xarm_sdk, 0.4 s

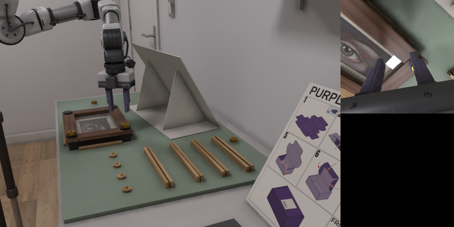R 571 -269 108, 1 0 -100, 83 -56 1, 46. Base. Camera 409 -1378 456, 28 91 -32, 95 -30 -4
arm.set_servo_cartesian([571.2, -268.8, 108.3, 179.7, -0.3, 56.1])
arm.set_gripper_position(352)
base.move(0.0, 0.0, 0.0)

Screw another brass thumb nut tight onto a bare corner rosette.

arm.set_servo_cartesian([561.3, -177.9, 100.1, 179.5, -0.2, 73.4])
base.move(-0.1, -0.2, 0.0)
